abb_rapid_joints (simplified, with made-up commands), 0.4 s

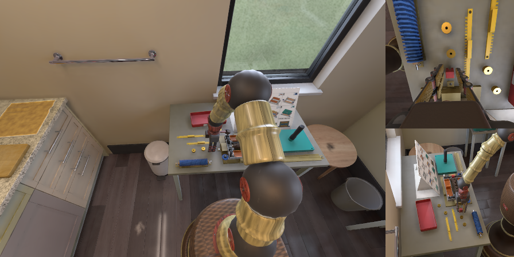R joints 10 19 42 93 0 25 -88, 534 -89 44, 0 0 -100, 98 -21 0, 33. Torso joints 267. Base. Camera 50 170 951, 58 -16 -80, -27 -96 0
MoveAbsJ [10.0,19.4,42.2,92.9,-0.2,25.1,-87.7], v10, fine, tool0;
g_MoveTo 33.5;
Set_torso [267.1];
Set_base [0.0,0.0,0.0];

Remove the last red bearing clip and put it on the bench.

MoveAbsJ [12.8,14.5,40.2,95.4,-0.1,29.4,-90.6], v150, fine, tool0;
